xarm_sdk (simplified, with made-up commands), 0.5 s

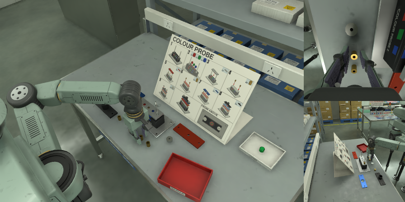R 557 103 22, 0 0 -100, 100 -2 0, 28. Base. Camera 267 -413 820, 41 56 -72, 73 -67 -11
arm.set_servo_cartesian([556.7, 103.4, 21.7, -179.8, 0.0, 89.0])
arm.set_gripper_position(196)
base.move(0.0, 0.0, 0.0)

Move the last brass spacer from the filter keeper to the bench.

arm.set_servo_cartesian([582.0, 130.4, 115.8, -179.9, 0.0, 89.0])
base.move(-0.1, 0.0, 0.0)
